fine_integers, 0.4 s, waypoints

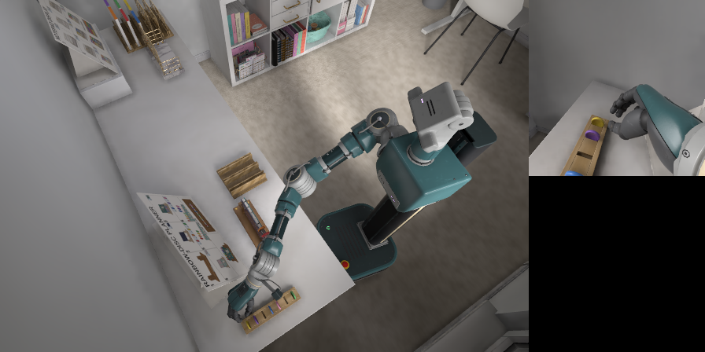R 698 219 823, 13 42 -90, 96 15 22, 13, tips 15 33 125, 23 61 126, 7 61 125, -10 40 66, -22 39 59. Base. Camera 633 310 1990, -13 -44 -89, -95 32 -1
69840,21930,82276,-18344,-22520,-6351,1278,1510,3324,12460,2349,6107,12556,661,6096,12539,-1001,4046,6641,-2160,3934,5933,0,0,0

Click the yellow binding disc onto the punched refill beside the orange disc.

69148,23868,81188,-18343,-22535,-6339,1267,1525,3327,12461,2352,6137,12493,661,6052,12527,-1004,4059,6646,-2112,3922,5846,1,-3,3
